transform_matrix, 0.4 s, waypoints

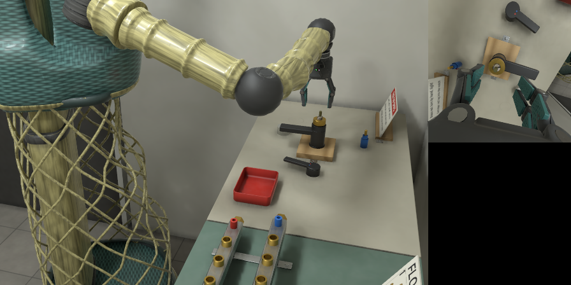R 758 -136 180, 5 0 -100, -91 40 -4, 70. Base. Camera 202 -1614 842, 12 87 -47, 99 -14 0
matrix: -0.402 -0.915 0.049 0.758 -0.916 0.402 0.005 -0.136 -0.024 -0.043 -0.999 0.180; gripper: 0.070
base: 0.000 0.000 0.000

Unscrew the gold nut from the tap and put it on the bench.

matrix: -0.526 -0.850 0.017 0.766 -0.850 0.526 -0.004 -0.152 -0.006 -0.017 -1.000 0.160
